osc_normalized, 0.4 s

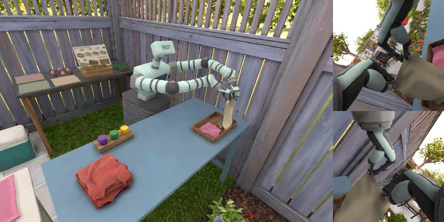R 719 81 231, 38 9 -92, 92 10 39, 0, tips 13 30 105, 19 43 106, 7 42 105. L 750 145 230, 31 -8 -95, -67 69 -28, 0, tips 15 -30 106, 18 -43 106, 7 -43 106. Base. Camera 970 -1033 775, -49 69 -53, 80 60 4

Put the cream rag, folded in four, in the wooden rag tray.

[-0.139, 0.009, -0.135, 0.030, 0.089, 0.088, 1.00, 0.000, 0.000, 0.000, 0.000, 0.000, 0.000, 0.000, 0.000, 0.000, -0.162, 0.016, -0.133, 0.039, 0.097, 0.087, 1.00, 0.000, 0.000, 0.000, 0.000, 0.000, 0.000, 0.000, 0.000, 0.000, 0.000, 0.000, 0.000]
